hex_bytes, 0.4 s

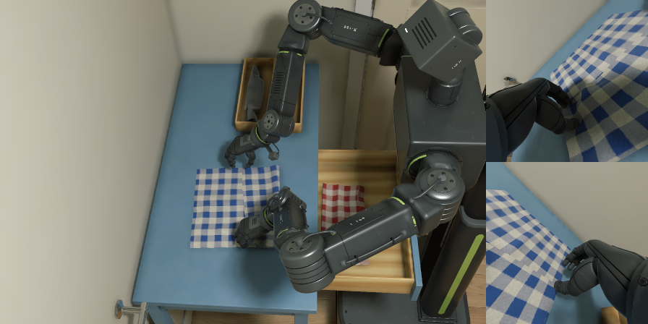R -110 1322 997, -10 99 0, -99 -10 5, 31, tips 13 18 105, 18 61 106, 3 61 105, -10 61 102, -23 63 92. L -81 1360 773, -2 100 0, 100 2 -3, 28, tips 12 -19 104, 18 -60 106, 4 -60 105, -11 -58 103, -23 -60 92. Base. Camera 2154, -6 79 60, 100 8 0

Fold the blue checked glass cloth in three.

8008008008008008009F18008008008008008008008008008008008008008008008037CD8017F880280169480A84C7F87FF7C57FB7FC7CE7F68007C68008007CE800800800800
